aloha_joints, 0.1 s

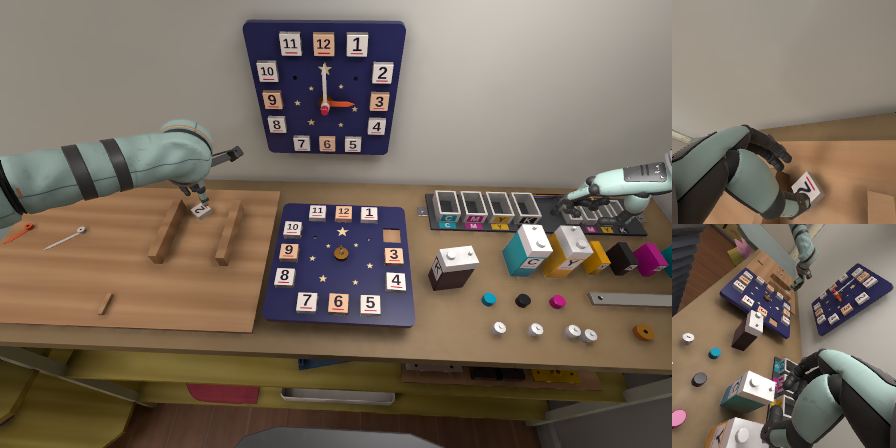R joints 36 83 -23 96 137 -82 -28, 474 -365 152, -1 -1 -100, 41 91 -1, 13, tips 14 22 91, 15 57 91, 5 37 62. L joints 73 61 -75 92 77 -100 136, 584 315 59, 0 0 -100, -64 -77 0, 38, tips 13 -14 104, 18 -64 105, 3 -65 105. Torso joints 225. Base. Head 3 44. Camera 151 3 541, 61 4 -79, 5 -100 -1
[1.277, 1.057, -1.306, 1.608, 1.346, -1.743, 2.368, 0.47, 0.013, -0.014, 0.104, 0.018, -0.064, 0.105, 0.003, -0.065, 0.105, 0.633, 1.443, -0.406, 1.674, 2.383, -1.428, -0.484, 0.16, 0.014, 0.022, 0.091, 0.015, 0.057, 0.091, 0.005, 0.037, 0.062, 0.225, 0.000, 0.000, 0.000, 0.049, 0.766]

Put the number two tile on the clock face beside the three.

[1.259, 1.043, -1.310, 1.591, 1.319, -1.720, 2.364, 0.47, 0.013, -0.014, 0.104, 0.018, -0.064, 0.105, 0.003, -0.064, 0.105, 0.634, 1.442, -0.407, 1.673, 2.383, -1.428, -0.483, 0.16, 0.015, 0.021, 0.091, 0.015, 0.057, 0.092, 0.005, 0.037, 0.062, 0.225, 0.000, 0.000, 0.000, 0.050, 0.765]
